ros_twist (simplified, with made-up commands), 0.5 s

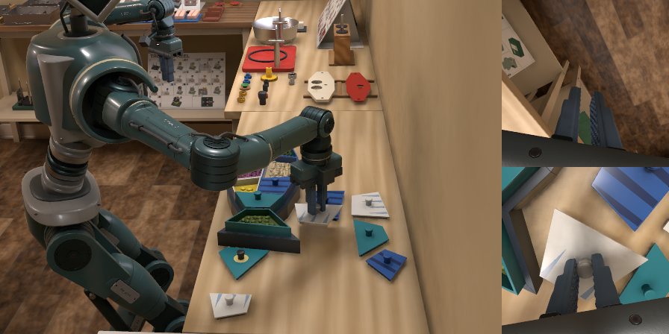R 435 -388 70, 1 0 -100, 98 19 1, 16. L 306 323 182, 0 1 -100, -36 93 1, 12. Base. Camera -176 -1565 847, 32 83 -45, 92 -38 -4

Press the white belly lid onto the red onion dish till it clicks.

right_twist: {linear: {x: -0.050, y: 0.204, z: 0.088}, angular: {x: 0.00, y: 0.00, z: 1.30}}
right_gripper: {position: 0.000}
left_twist: {linear: {x: 0.000, y: 0.000, z: 0.000}, angular: {x: 0.00, y: 0.00, z: 0.00}}
left_gripper: {position: 0.012}
cmd_vel: {linear: {x: 0.000, y: 0.000}, angular: {z: 0.000}}
